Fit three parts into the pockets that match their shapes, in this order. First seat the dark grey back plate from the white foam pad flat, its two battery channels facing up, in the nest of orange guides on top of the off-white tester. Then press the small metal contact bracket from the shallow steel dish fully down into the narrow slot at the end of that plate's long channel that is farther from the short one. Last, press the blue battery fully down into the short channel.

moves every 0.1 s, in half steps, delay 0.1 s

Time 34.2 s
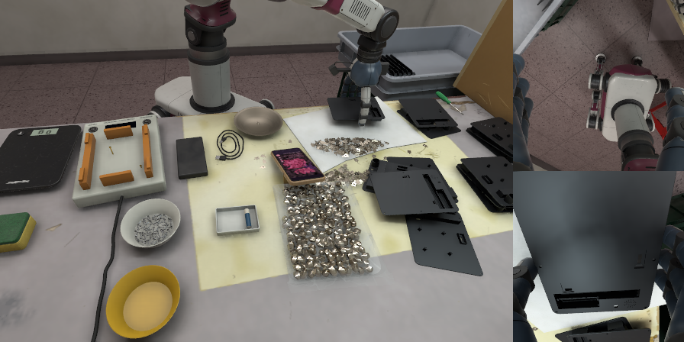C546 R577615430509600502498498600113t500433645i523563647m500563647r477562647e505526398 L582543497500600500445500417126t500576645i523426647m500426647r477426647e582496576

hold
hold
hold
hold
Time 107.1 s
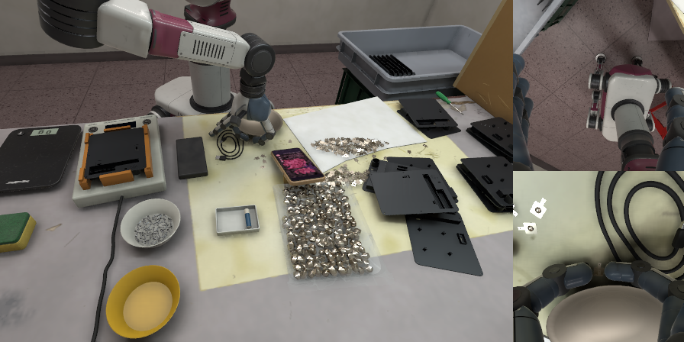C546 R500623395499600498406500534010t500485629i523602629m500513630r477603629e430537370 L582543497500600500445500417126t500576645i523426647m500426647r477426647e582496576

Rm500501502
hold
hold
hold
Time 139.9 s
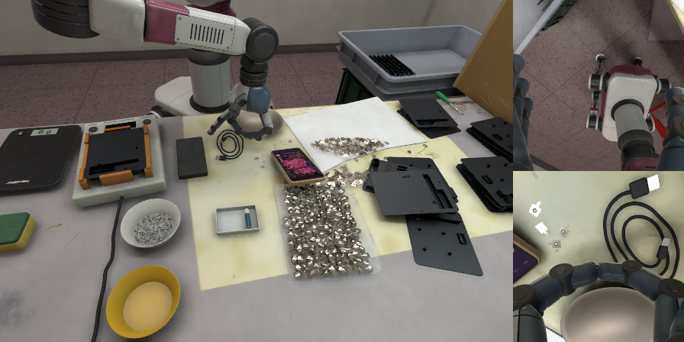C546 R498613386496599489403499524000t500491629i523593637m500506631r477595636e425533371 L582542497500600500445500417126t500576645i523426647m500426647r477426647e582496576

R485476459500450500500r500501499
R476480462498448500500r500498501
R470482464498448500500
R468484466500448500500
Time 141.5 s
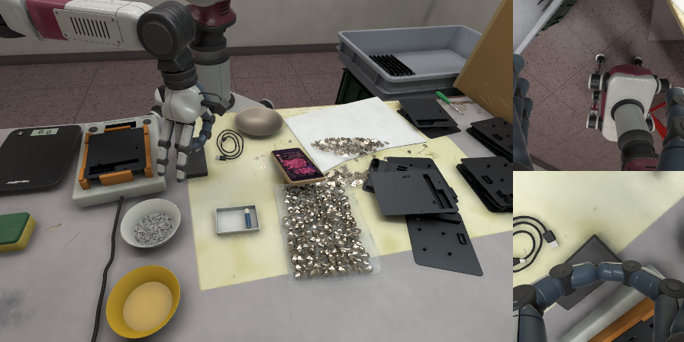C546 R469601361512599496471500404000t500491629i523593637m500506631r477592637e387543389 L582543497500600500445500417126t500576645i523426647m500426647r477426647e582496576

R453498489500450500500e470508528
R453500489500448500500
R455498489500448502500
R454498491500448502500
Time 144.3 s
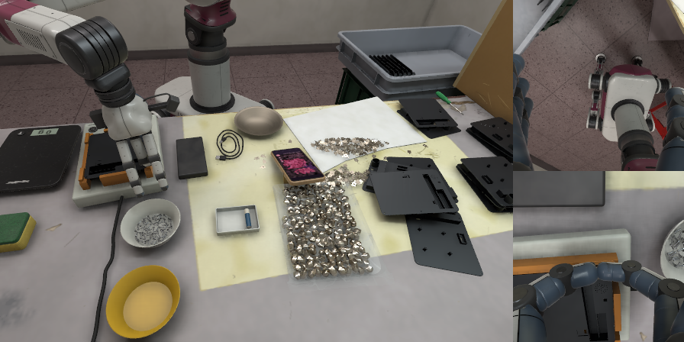C546 R447604356512599504531500405000t500491629i523593637m500506631r477592637e376547401 L582543497500600500445500417126t500576645i523426647m500426647r477426647e582496576

hold
hold
hold
hold
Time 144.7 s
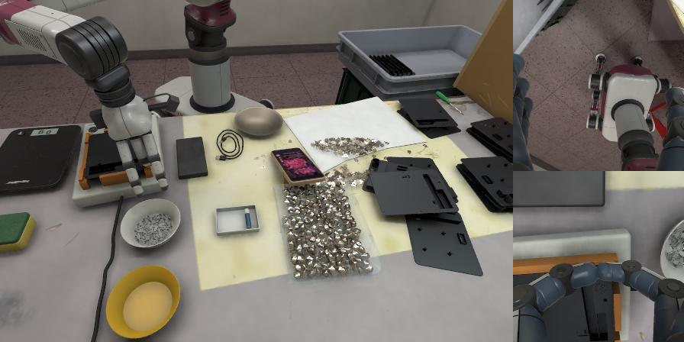C546 R447604356512599504531500405000t500491629i523593637m500506631r477592637e376547401 L582543497500600500445500417126t500576645i523426647m500426647r477426647e582496576

hold
hold
hold
hold
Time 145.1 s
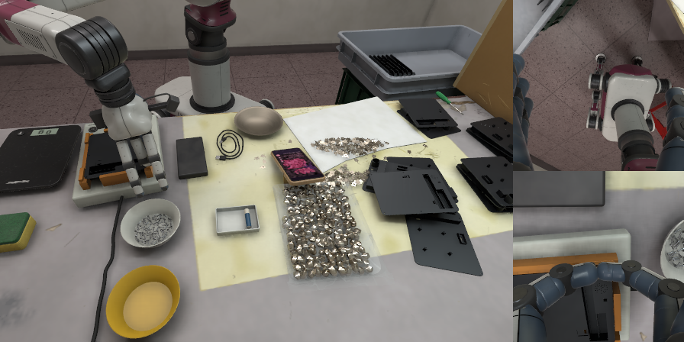C546 R447604356512599504531500405000t500491629i523593637m500506631r477592637e376547401 L582543497500600500445500417126t500576645i523426647m500426647r477426647e582496576

hold
hold
hold
hold
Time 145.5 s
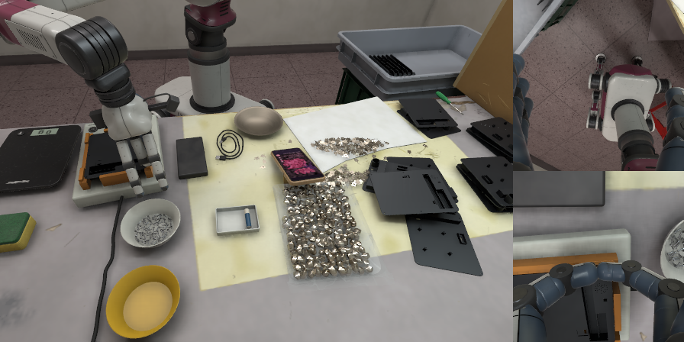C546 R447604356512599504531500405000t500491629i523593637m500506631r477592637e376547401 L582543497500600500445500417126t500576645i523426647m500426647r477426647e582496576

hold
hold
hold
hold
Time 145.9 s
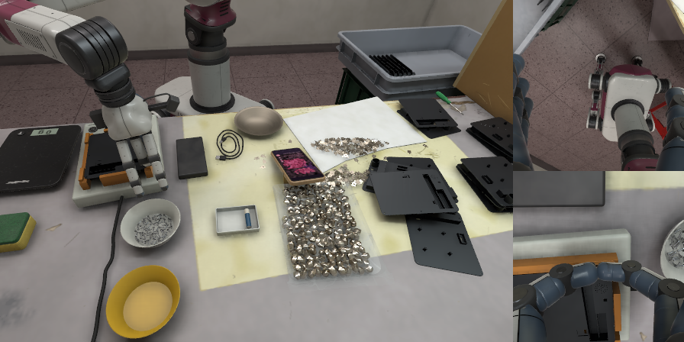C546 R447604356512599504531500405000t500491629i523593637m500506631r477592637e376547401 L582543497500600500445500417126t500576645i523426647m500426647r477426647e582496576

hold
hold
hold
hold
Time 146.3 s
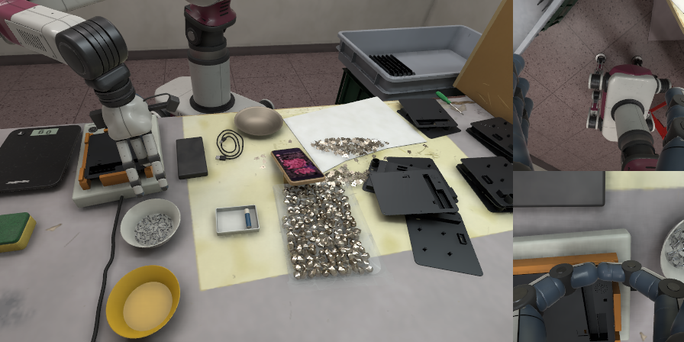C546 R447604356512599504531500405000t500491629i523593637m500506631r477592637e376547401 L582543497500600500445500417126t500576645i523426647m500426647r477426647e582496576

hold
hold
hold
hold
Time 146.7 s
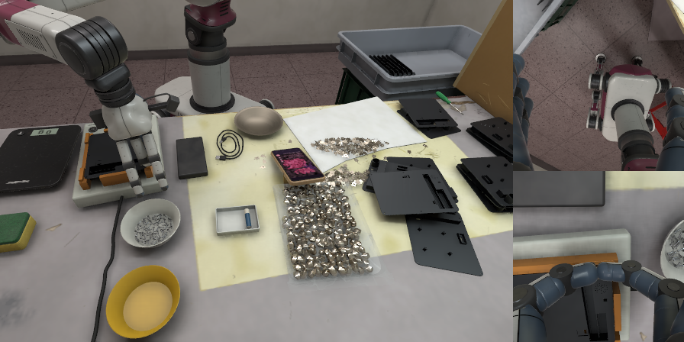C546 R447604356512599504531500405000t500491629i523593637m500506631r477592637e376547401 L582543497500600500445500417126t500576645i523426647m500426647r477426647e582496576

hold
hold
hold
hold
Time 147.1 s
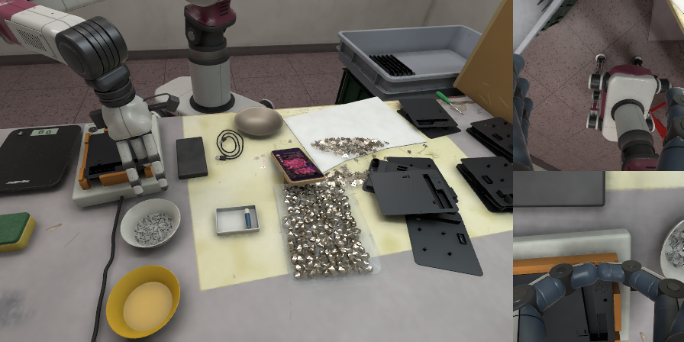C546 R447604356512599504531500405000t500491629i523593637m500506631r477592637e376547401 L582543497500600500445500417126t500576645i523426647m500426647r477426647e582496576

hold
hold
hold
hold
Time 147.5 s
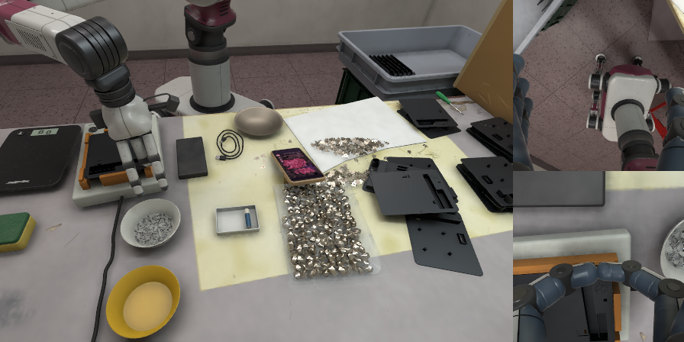C546 R447604356512599504531500405000t500491629i523593637m500506631r477592637e376547401 L582543497500600500445500417126t500576645i523426647m500426647r477426647e582496576

hold
hold
hold
hold
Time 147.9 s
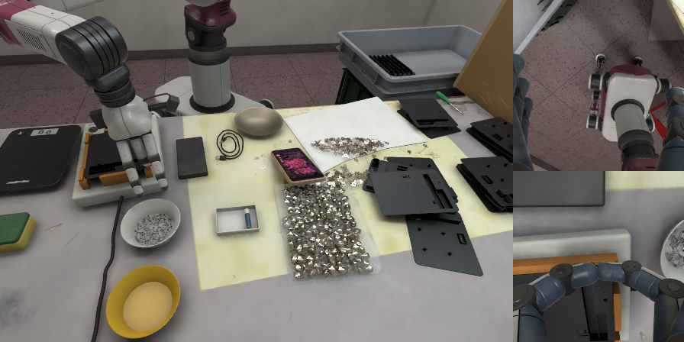C546 R447604356512599504531500405000t500491629i523593637m500506631r477592637e376547401 L582543497500600500445500417126t500576645i523426647m500426647r477426647e582496576

hold
hold
hold
hold
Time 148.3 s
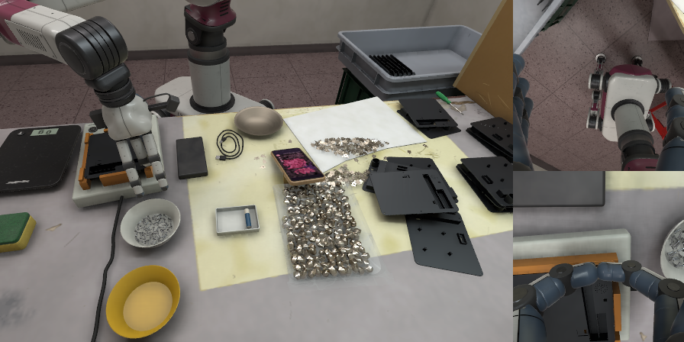C546 R447604356512599504531500405000t500491629i523593637m500506631r477592637e376547401 L582543497500600500445500417126t500576645i523426647m500426647r477426647e582496576

hold
hold
hold
hold
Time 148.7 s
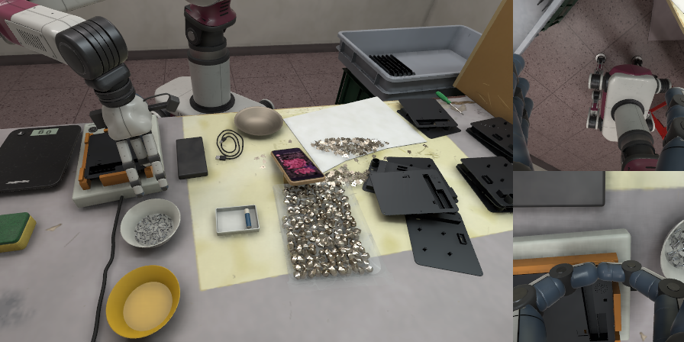C546 R447604356512599504531500405000t500491629i523593637m500506631r477592637e376547401 L582543497500600500445500417126t500576645i523426647m500426647r477426647e582496576

hold
hold
hold
hold
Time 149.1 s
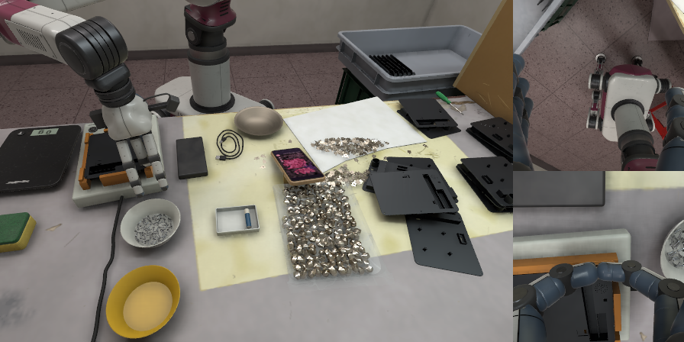C546 R447604356512599504531500405000t500491629i523593637m500506631r477592637e376547401 L582543497500600500445500417126t500576645i523426647m500426647r477426647e582496576

hold
hold
hold
hold
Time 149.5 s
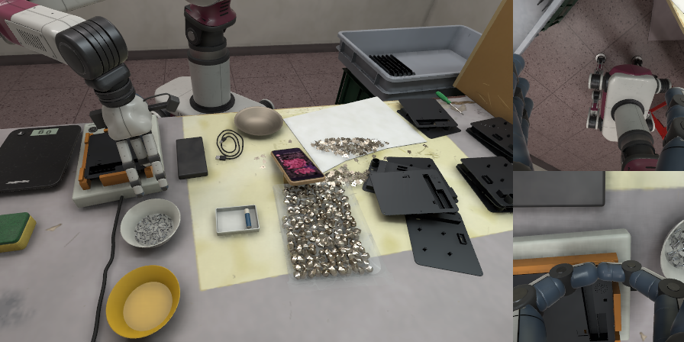C546 R447604356512599504531500405000t500491629i523593637m500506631r477592637e376547401 L582543497500600500445500417126t500576645i523426647m500426647r477426647e582496576

hold
hold
hold
hold
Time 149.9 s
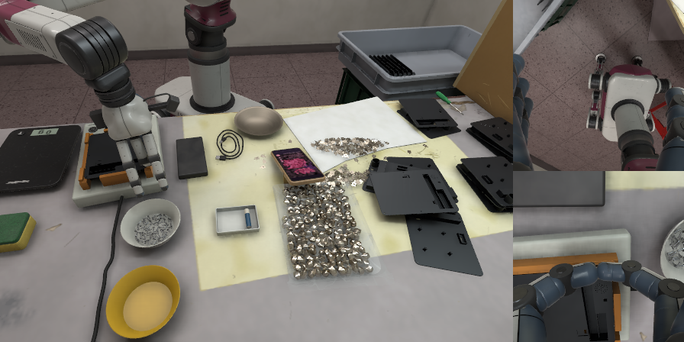C546 R447604356512599504531500405000t500491629i523593637m500506631r477592637e376547401 L582543497500600500445500417126t500576645i523426647m500426647r477426647e582496576

hold
hold
hold
hold
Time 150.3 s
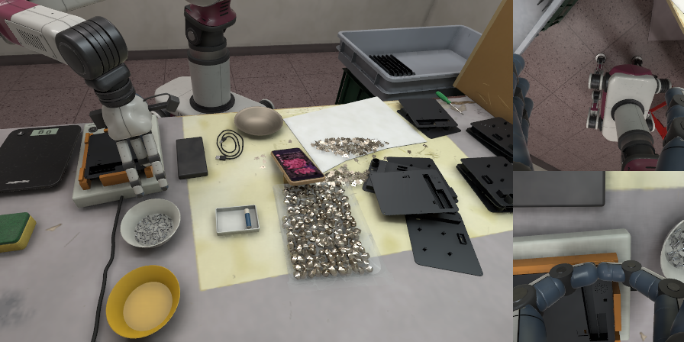C546 R447604356512599504531500405000t500491629i523593637m500506631r477592637e376547401 L582543497500600500445500417126t500576645i523426647m500426647r477426647e582496576

hold
hold
hold
hold
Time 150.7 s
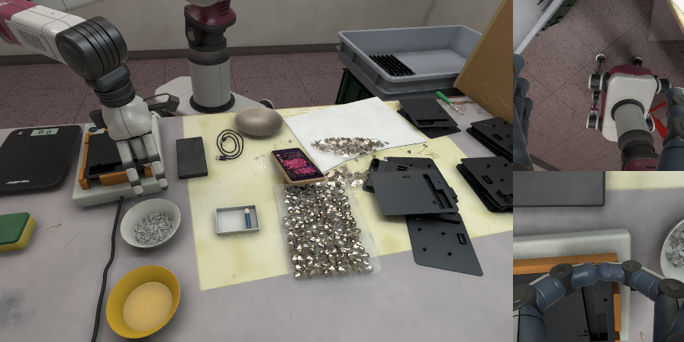C546 R447604356512599504531500405000t500491629i523593637m500506631r477592637e376547401 L582543497500600500445500417126t500576645i523426647m500426647r477426647e582496576

hold
hold
hold
hold
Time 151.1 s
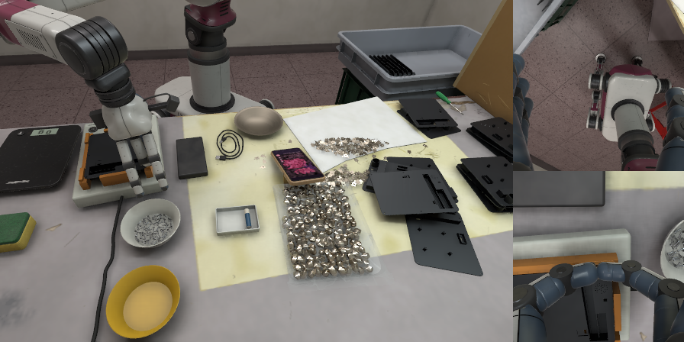C546 R447604356512599504531500405000t500491629i523593637m500506631r477592637e376547401 L582543497500600500445500417126t500576645i523426647m500426647r477426647e582496576

hold
R500508500
R500514500
R500514500
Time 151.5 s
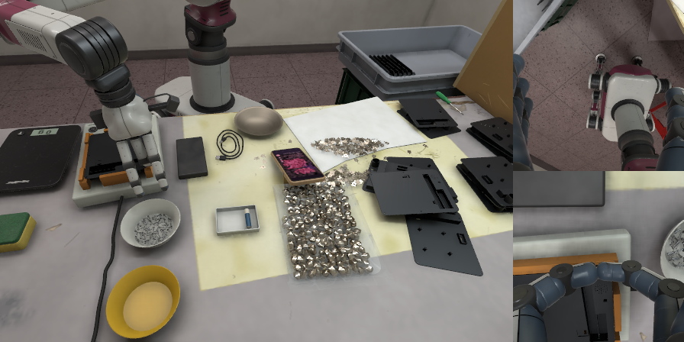C546 R447606356512599504531500405000t500491629i523593637m500506631r477592637e376547401 L582543497500600500445500417126t500576645i523426647m500426647r477426647e582496576

R500510500
R500506500
R500504500
hold
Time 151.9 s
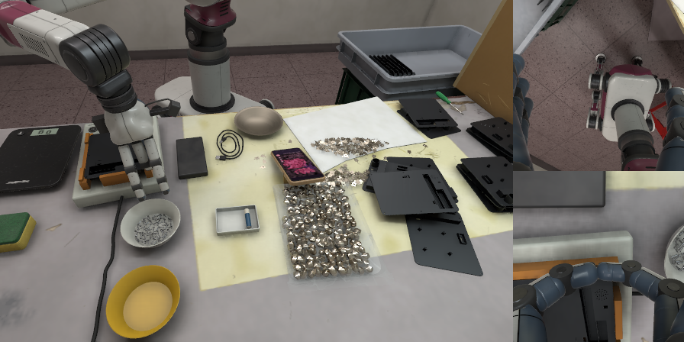C546 R448607356512599504531500405000t500491629i523593637m500506631r477592637e376547401 L582542497500600500445500417126t500576645i523426647m500426647r477426647e582496576

hold
hold
hold
hold
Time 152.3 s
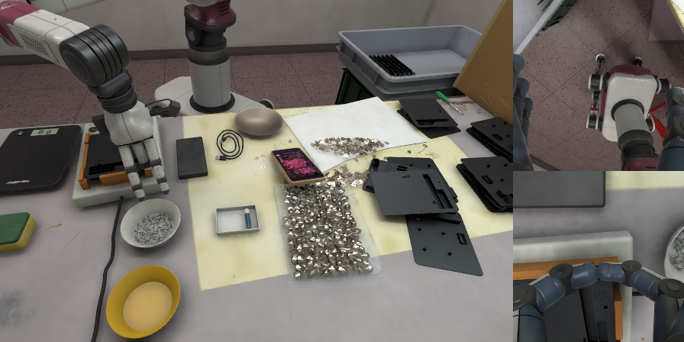C546 R448607356512599504531500405000t500491629i523593637m500506630r477592637e376547401 L582543497500600500445500417126t500576645i523426647m500426647r477426647e582496576

hold
hold
hold
hold
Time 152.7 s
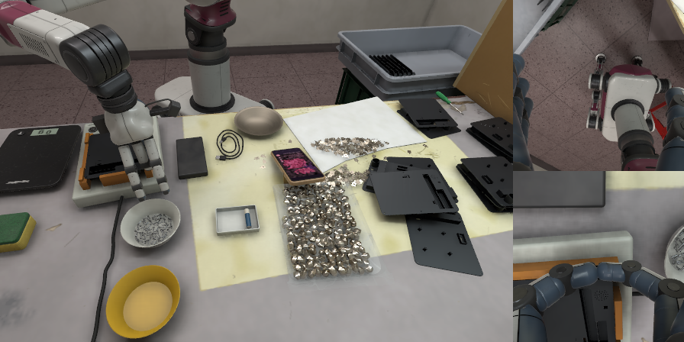C546 R448607356512599504531500405000t500491629i523593637m500506630r477592637e376547401 L582543497500600500445500417126t500576645i523426647m500426647r477426647e582496576

hold
hold
hold
hold
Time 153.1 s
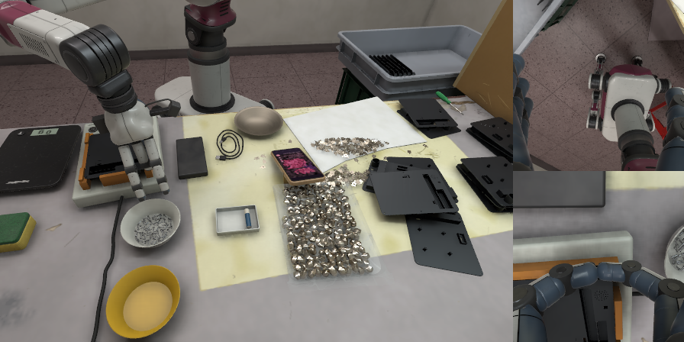C546 R448607356512599504531500405000t500491629i523593637m500506630r477592637e376547401 L582543497500600500445500417126t500576645i523426647m500426647r477426647e582496576

hold
hold
hold
hold
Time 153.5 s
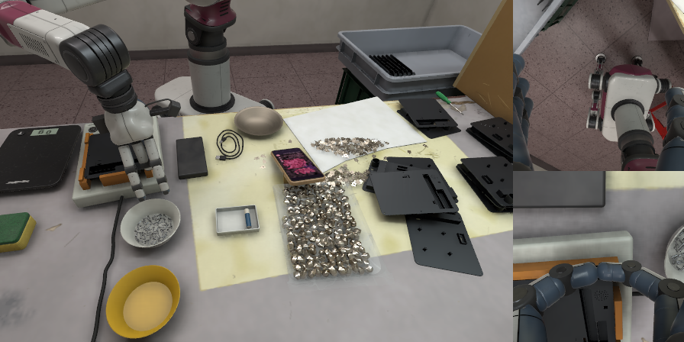C546 R448607356512599504531500405000t500491629i523593637m500506630r477592637e376547401 L582543497500600500445500417126t500576645i523426647m500426647r477426647e582496576

hold
hold
hold
hold
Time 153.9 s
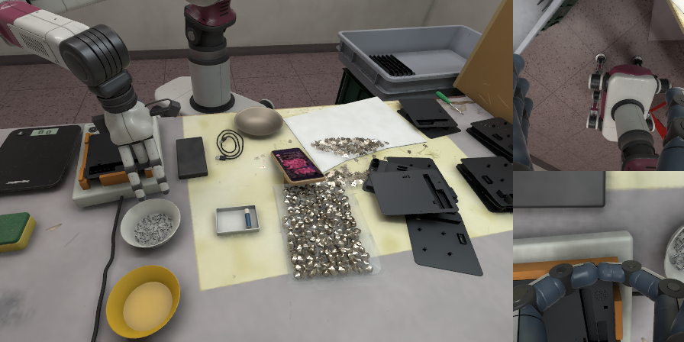C546 R448607356512599504531500405000t500491629i523593637m500506630r477592637e376547401 L582543497500600500445500417126t500576645i523426647m500426647r477426647e582496576

hold
hold
hold
hold
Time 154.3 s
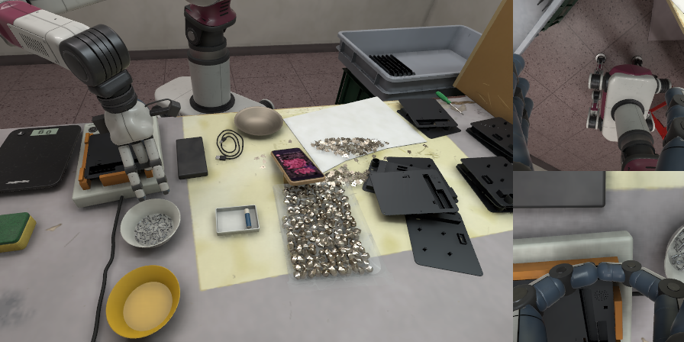C546 R448607356512599504531500405000t500491629i523593637m500506630r477592637e376547401 L582543497500600500445500417126t500576645i523426647m500426647r477426647e582496576

hold
hold
hold
hold
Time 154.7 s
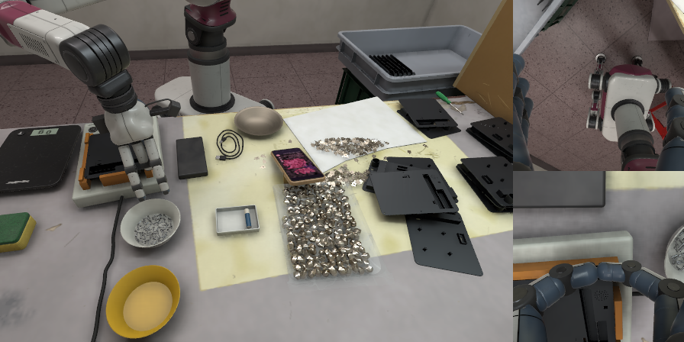C546 R448607356512599504531500405000t500491629i523593637m500506630r477592637e376547401 L582543497500600500445500417126t500576645i523426647m500426647r477426647e582496576

hold
hold
hold
hold
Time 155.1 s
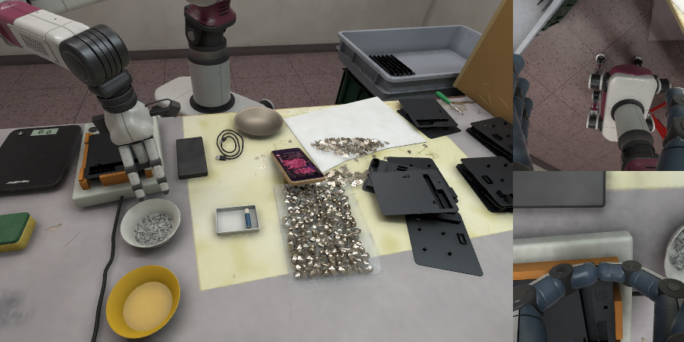C546 R448607356512599504531500405000t500491629i523593637m500506630r477592637e376547401 L582543497500600500445500417126t500576645i523426647m500426647r477426647e582496576

hold
hold
hold
hold
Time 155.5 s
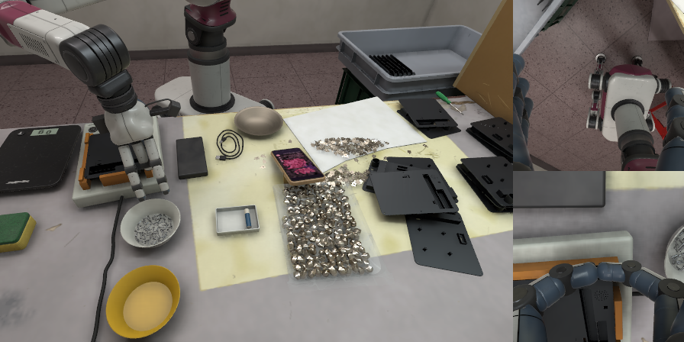C546 R448607356512599504531500405000t500491629i523593637m500506630r477592637e376547401 L582543497500600500445500417126t500576645i523426647m500426647r477426647e582496576

hold
hold
hold
hold
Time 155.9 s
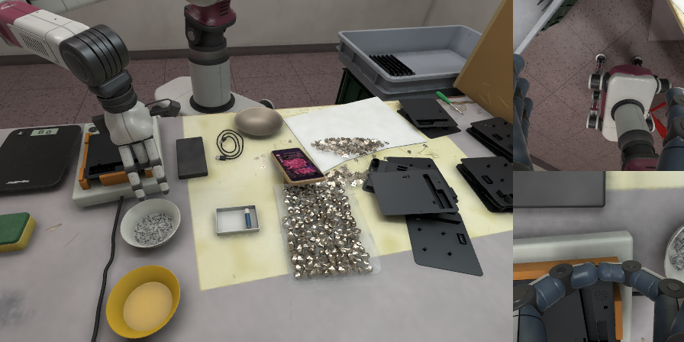C546 R448607356512599504531500405000t500491629i523593637m500506630r477592637e376547401 L582543497500600500445500417126t500576645i523426647m500426647r477426647e582496576

hold
hold
hold
hold
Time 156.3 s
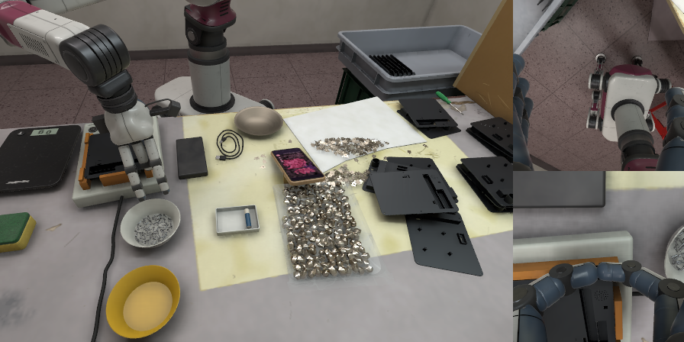C546 R448607356512599504531500405000t500491629i523593637m500506630r477592637e376547401 L582543497500600500445500417126t500576645i523426647m500426647r477426647e582496576

hold
hold
hold
Rt500500499i500501499m500498499r500501499
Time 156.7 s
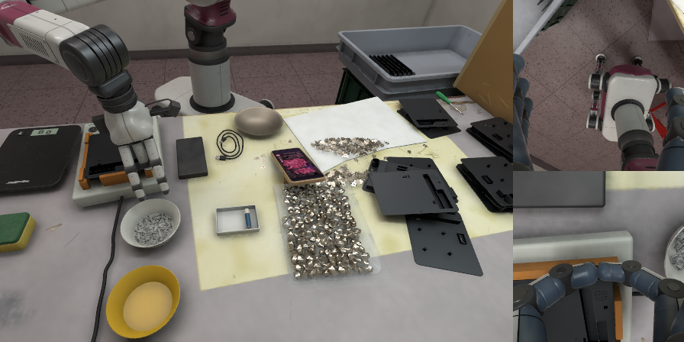C546 R448607356512599504531500405000t500491629i523593637m500506630r477592637e376547401 L582543497500600500445500417126t500576645i523426647m500426647r477426647e582496576

Rt500498500i500505497m500502500r500505497
Rt500496500i500509493m500506500r500507495
Rt500495501i500508493m500507501r500508494
Rt500495501m500507501r500506495
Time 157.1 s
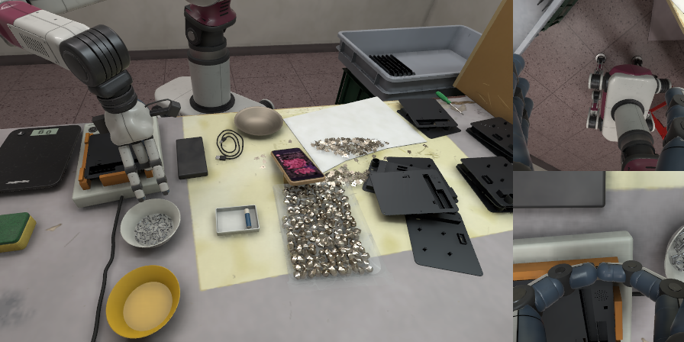C546 R448607356512599504531500405002t500489628i523599632m500508630r477598633e376547401 L582543497500600500445500417126t500576645i523426647m500426647r477426647e582496576

Rt500496501m500506501
Rt500496501
Rm500504500
Ri500504496
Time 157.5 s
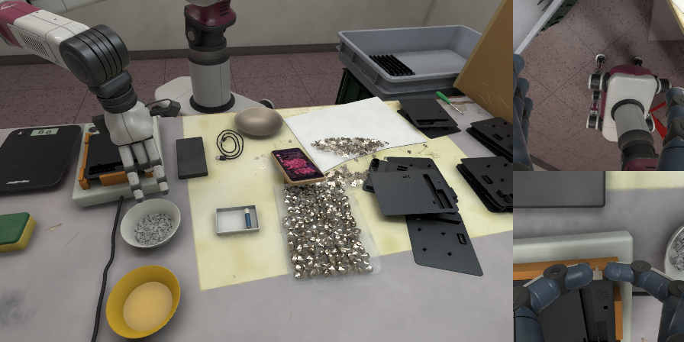C546 R448607356512599504531500405011t500485628i523598633m500514630r477603629e376547401 L582543497500600500445500417126t500576645i523426647m500426647r477426647e582496576

Rm500502501
Rt500499501m500501501
Rt500502500i500503497m500497499r500498502
Rt500505498i500501500m500493497r500495505
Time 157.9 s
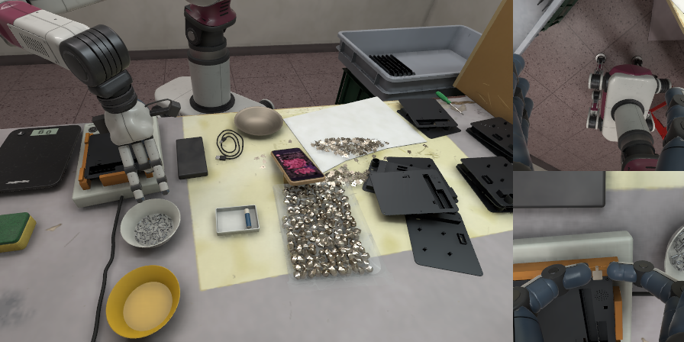C546 R448607356512599504531500405013t500485628i523598633m500515630r477603629e376547401 L582542497500600500445500417126t500576645i523426647m500426647r477426647e582496576

Rt500506497i500497502m500491495r500494505
Rt500505498i500495504m500493497r500493505
Rt500497502i500506495m500504503r500504496
hold
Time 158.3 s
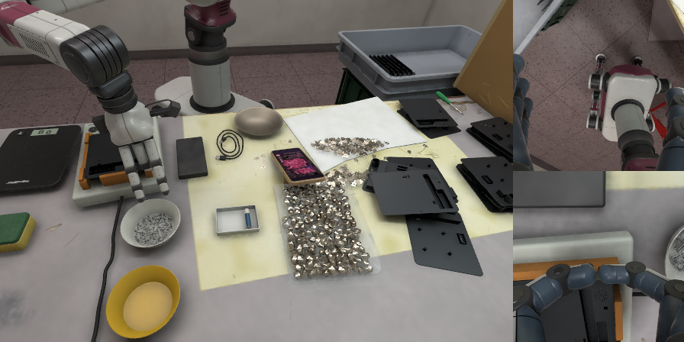C546 R448608356512599504531500405000t500490626i523595636m500507626r477595635e376547401 L582543497500600500445500417126t500576645i523426647m500426647r477426647e582496576

Rt500496502i500506495
Ri500503497
Rt500498501i500501499
Ri500501499
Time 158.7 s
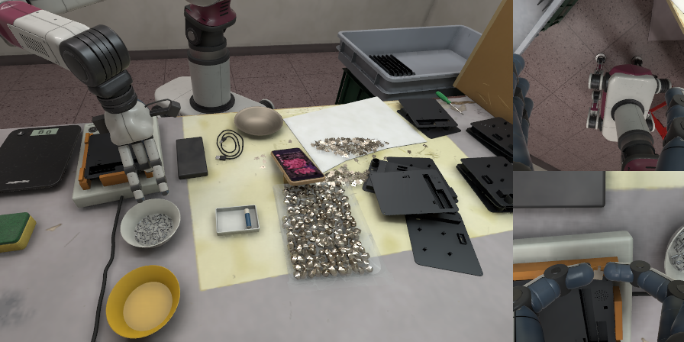C546 R448607356512599504531500405008t500486628i523601631m500512630r477602629e376547401 L582542497500600500445500417126t500576645i523426647m500426647r477426647e582496576

Rt500498501i500502498m500501501
hold
hold
Rt500498502
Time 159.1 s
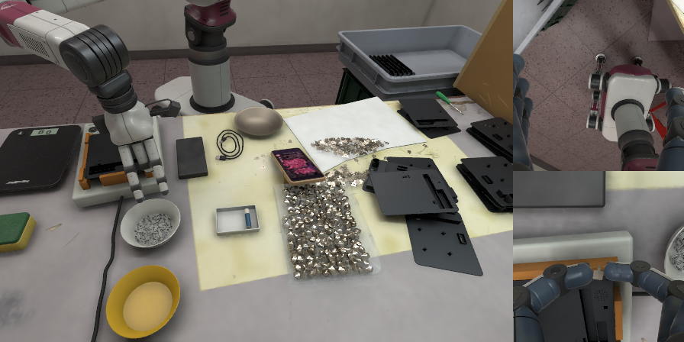C546 R448607356512599504531500405009t500486628i523601631m500512630r477602629e376547401 L582543497500600500445500417126t500576645i523426647m500426647r477426647e582496576

hold
hold
Rm500501501
hold
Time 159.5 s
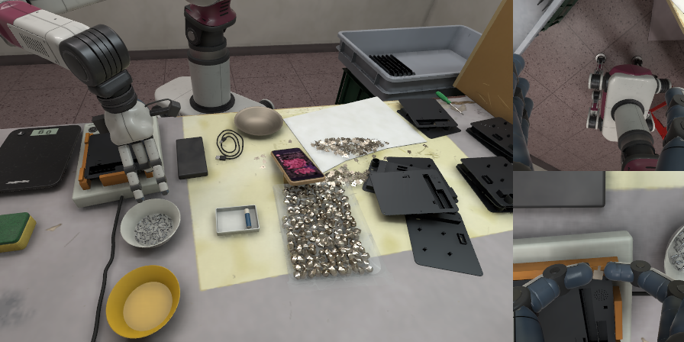C546 R448607356512599504531500405010t500486629i523601631m500513630r477602629e376547401 L582543497500600500445500417126t500576645i523426647m500426647r477426647e582496576

hold
hold
Rm500502501
hold
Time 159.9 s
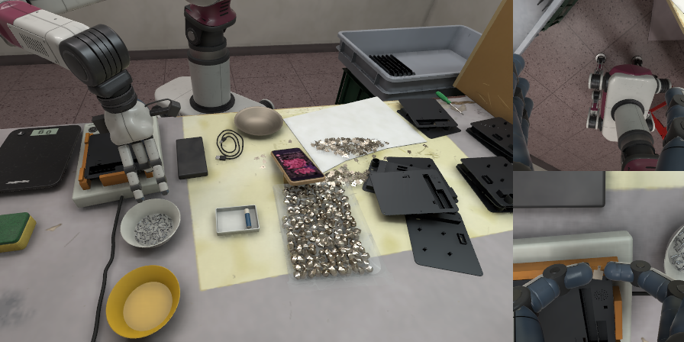C546 R448607356512599504531500405010t500486629i523601631m500513631r477602629e376547401 L582543497500600500445500417126t500576645i523426647m500426647r477426647e582496576

Rt500498502
hold
hold
hold
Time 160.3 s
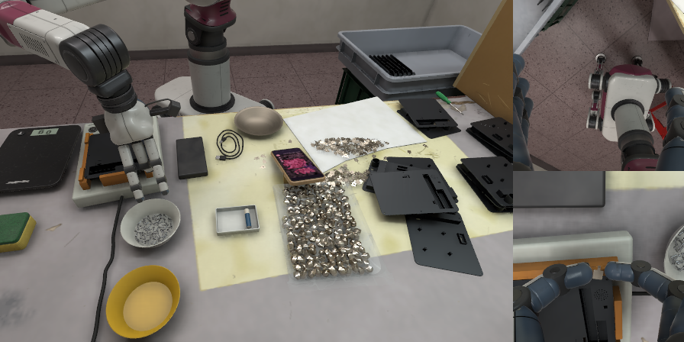C546 R448607356512599504531500405010t500486629i523601631m500513631r477602629e376547401 L582543497500600500445500417126t500576645i523426647m500426647r477426647e582496576

Rm500501501
hold
hold
hold
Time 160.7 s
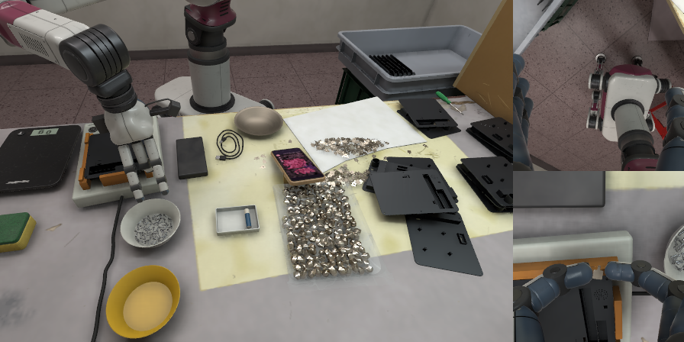C546 R448607356512599504531500405010t500486629i523601631m500513631r477602629e376547401 L582543497500600500445500417126t500576645i523426647m500426647r477426647e582496576

hold
hold
hold
Rt500497501
